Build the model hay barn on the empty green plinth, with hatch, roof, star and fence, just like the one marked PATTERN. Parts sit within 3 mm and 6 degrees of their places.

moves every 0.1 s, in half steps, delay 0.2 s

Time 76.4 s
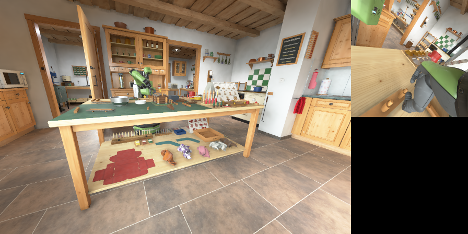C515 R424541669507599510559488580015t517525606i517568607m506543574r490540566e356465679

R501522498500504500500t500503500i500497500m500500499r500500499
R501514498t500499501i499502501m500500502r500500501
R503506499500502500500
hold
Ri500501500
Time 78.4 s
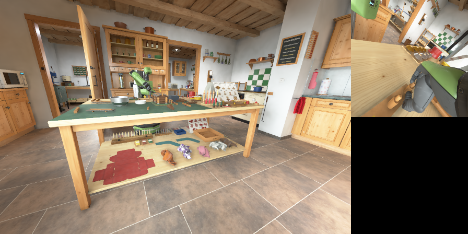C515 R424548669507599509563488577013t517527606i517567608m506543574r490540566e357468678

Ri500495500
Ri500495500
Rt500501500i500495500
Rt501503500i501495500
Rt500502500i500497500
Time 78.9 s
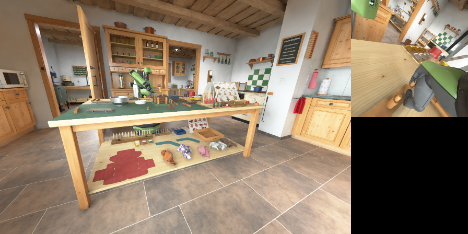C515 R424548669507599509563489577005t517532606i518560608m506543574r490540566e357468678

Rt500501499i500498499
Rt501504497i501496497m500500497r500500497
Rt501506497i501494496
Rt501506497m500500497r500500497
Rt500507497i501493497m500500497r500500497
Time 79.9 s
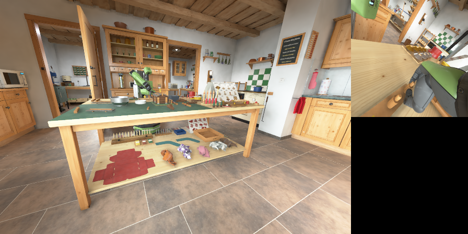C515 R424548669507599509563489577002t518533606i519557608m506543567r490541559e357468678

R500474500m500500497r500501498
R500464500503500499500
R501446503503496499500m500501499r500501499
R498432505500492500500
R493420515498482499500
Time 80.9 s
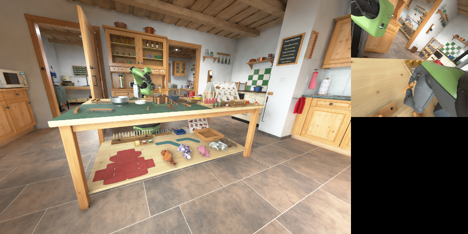C515 R422521673507599509547489588002t518534606i520557608m506544563r490543556e355457685

R494490504
R496500500500498500500
R498504499
hold
B499500501
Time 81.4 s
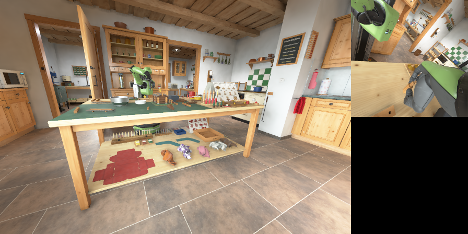C515 R421516675506599508541490591002t518534606i520557608m506544563r490543556e355454687

B494500510
B484500527
B473499545
R496500505 B465498556
B461498561
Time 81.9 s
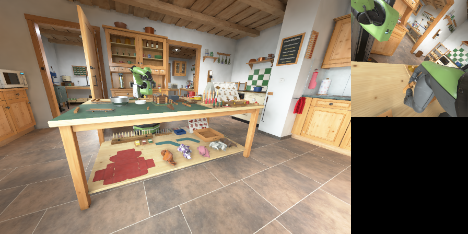C515 R425516682506599509534490593002t518534606i520557608m506544563r490543556e358454690

B463498558
B469499550
B478499536
B489500517
B495500498
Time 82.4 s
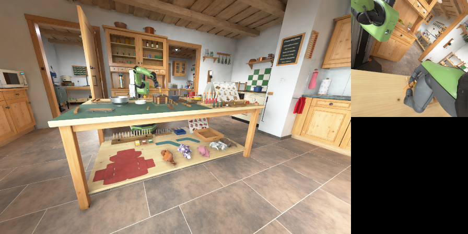C515 R429515703504599509516490598002t518534606i520557608m506544563r490543556e363453698

B493500482
B486500467
R501500498 B479501453
R518502495 B474501439
B470502431
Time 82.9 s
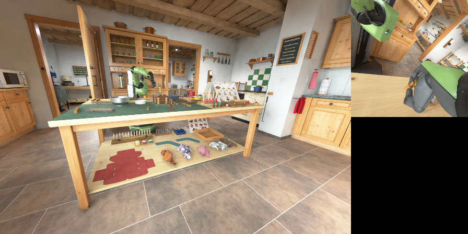C515 R412515699506599509523490597002t518534606i520557608m506544563r490543556e349454698

R521500496502500501500 B467502425
B466503422
B466503422
B468503428
B471502436
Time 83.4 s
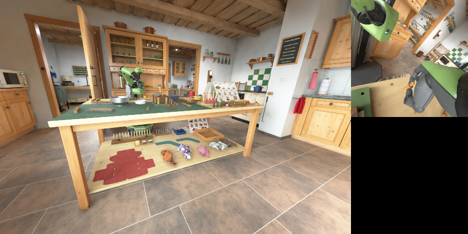C515 R365516689507599508548490587002t518534606i520557608m506544563r490543556e305454706

B475502445
B480502457
B486501471
B493501486
R524500491
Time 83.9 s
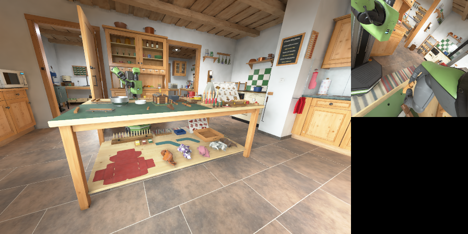C515 R333516691509599506563490577002t518534606i520557608m506544563r490543556e278454717

Rt502507496m500501499r500501499
hold
hold
hold
B500500500
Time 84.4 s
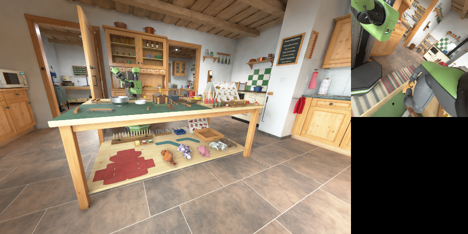C515 R330516692509599506564490576002t519534606i520557608m506545563r490544555e274454719

B500500506
B500500518
B500500528
B500500525
hold
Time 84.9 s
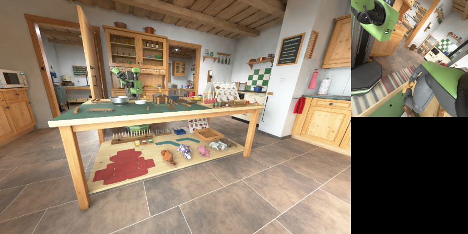C515 R336516693508599506561490579003t519534606i520557608m506545563r490544555e279454717

hold
hold
hold
hold
hold
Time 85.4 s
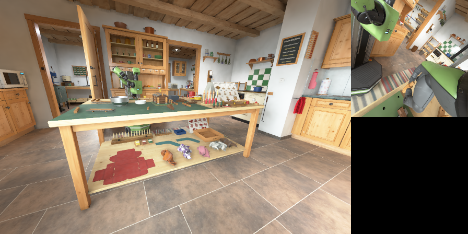C515 R339516693508599507559490580003t519534606i520557608m506545563r490544555e281454717

hold
hold
hold
hold
R519492491e491484509
R519484491e491478509
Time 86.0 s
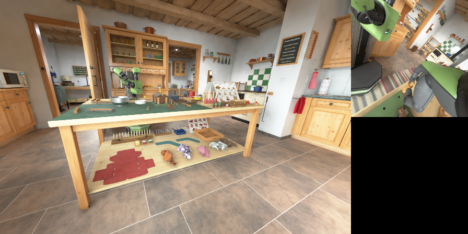C515 R339516693508599507559490580003t519534606i520557608m506545563r490544555e281454717

R521486492
hold
hold
hold
R519500491
R522508490
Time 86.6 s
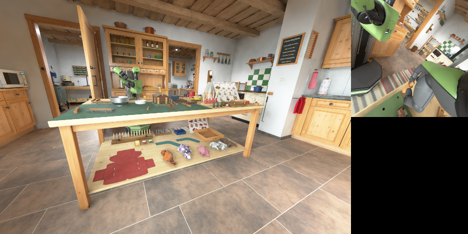C515 R339514693508599507559490580003t519534606i520557608m506545563r490544555e281452717

R524522486
R523542482502498501500
R520560480504498502500
R518580480506498501500
R516590479504498500500
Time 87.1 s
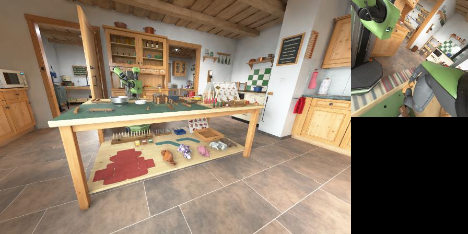C515 R339523692507599508558489581003t519534606i520557608m506545563r490544555e283456714

R513584482504498502500
R514570484504498502500
R515552487
R516536488
R519520487
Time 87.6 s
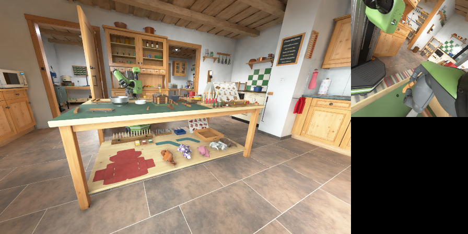C515 R337542690507599512557487581003t519534606i520557608m506545563r490544555e285465708

hold
hold
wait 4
R520506489500498500500
R522508490500496500500
R522510490
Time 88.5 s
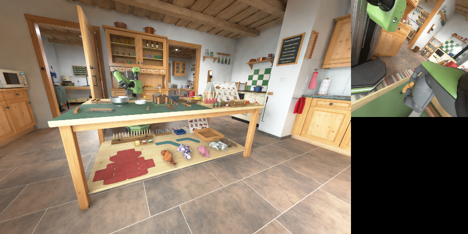C515 R337544690507599512557487581003t519534606i520557608m506545563r490544555e286465707

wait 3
R521504487
hold
hold
R520504489501498498500
R520506489501496498500
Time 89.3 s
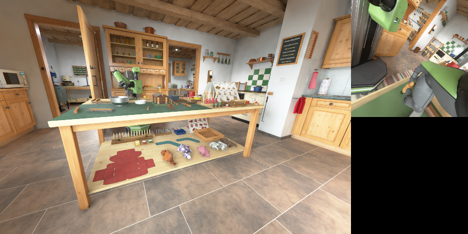C515 R337544690507599511556487582003t519534606i520557608m506545563r490544555e286466707

hold
R523506488
R523504488500500500500
hold
hold
hold
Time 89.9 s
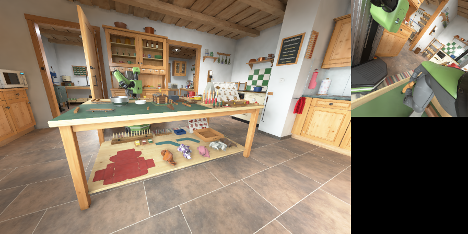C515 R337544691507599511554487583003t519534606i520557608m506545563r490544555e286466707

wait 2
R522508486
R524510486500502500500
R525514487500504500500
R525514487500504500500
R523514488
R521514487500502500500
R521514487
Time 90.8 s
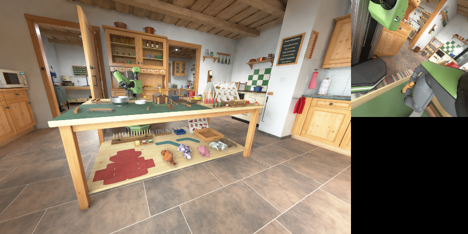C515 R337545690507599510556487582003t519534606i520558608m506545563r490544555e286466707

hold
hold
hold
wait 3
R524506486
R526500485498500499500
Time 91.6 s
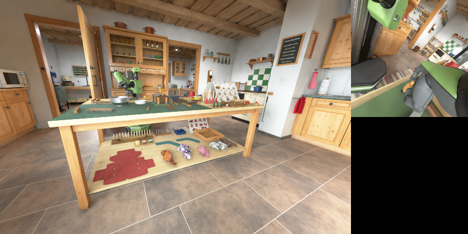C515 R337546690508599510557487581002t519534605i520558608m506545563r490544555e286466707

hold
hold
hold
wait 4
R518504488504498502500
R516502489504496502500
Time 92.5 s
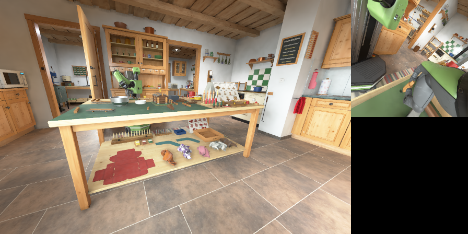C515 R338545690508599509557488582002t519534606i520558608m506545563r490544555e286466707

hold
R520504489502498501500t500506498i500491496
hold
hold
hold
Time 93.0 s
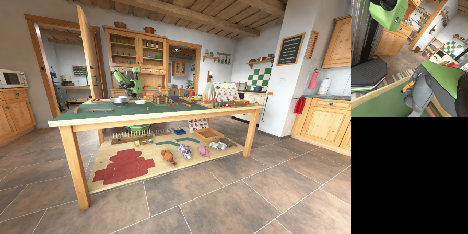C515 R337545690507599511555487582002t519534606i518557608m506545563r490544555e286466707

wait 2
R523508488500498504500
R523510488501498507500
R525512489501500507500
R525514489500502504500
R525514489
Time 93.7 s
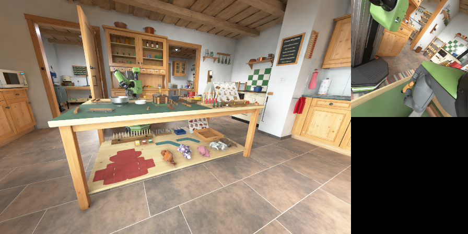C515 R337546690503599511555489583002t519534606i518557608m506545563r490544555e289465707

R523516488
R521516487501500498500
hold
Ri501494497
Rt500506497i501496498
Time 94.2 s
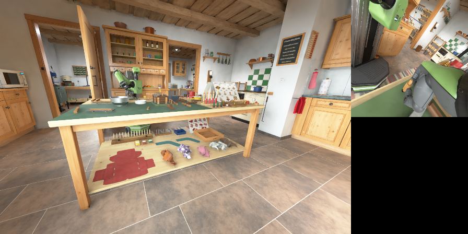C515 R337547690503599510556490582001t519534606i519555607m506545563r490544555e289466707

hold
Rt499501502i500500503m500498512r500497511
Rt498502503
Rt499503502
Rt499500500
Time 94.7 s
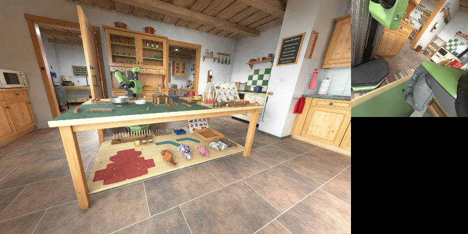C515 R337547690503599510556490582000t518539606i520552608m506543572r490540564e289466707

Rt500503498i500497498m500501499r500500499
Rm500500497r500500497
hold
Rt500500499i500501499
Rt500491500i499510500m500500501r500500501
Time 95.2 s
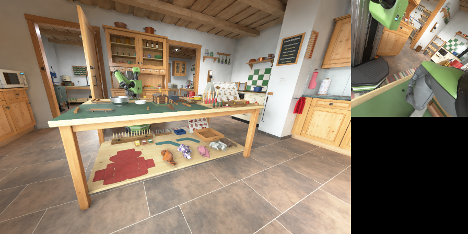C515 R337547690503599510556490582000t517540607i519551608m506543572r490541564e289466707

Rt500487499i498518500m500500502r500500502
Rt500484501i498518500m500500502r500500503
Rt500489502m500500502
Rt499494500i499505500
Rt500498499
